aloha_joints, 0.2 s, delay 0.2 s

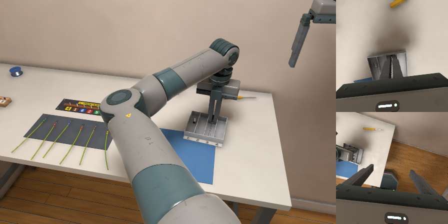R joints 112 15 -94 74 -70 98 -121, 665 -54 266, 0 0 -100, 0 -100 0, 128. L joints 78 33 -75 85 78 -97 38, 684 207 17, 1 0 -100, -22 -98 0, 6. Torso joints 598. Camera 23 317 626, 75 6 -66, 7 -100 0
[1.356, 0.572, -1.306, 1.492, 1.369, -1.695, 0.665, 0.04, 1.962, 0.268, -1.647, 1.283, -1.220, 1.704, -2.118, 1.00, 0.598]

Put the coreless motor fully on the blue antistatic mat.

[1.386, 0.575, -1.292, 1.501, 1.393, -1.729, 0.671, 0.05, 1.962, 0.269, -1.647, 1.285, -1.220, 1.704, -2.117, 1.00, 0.598]
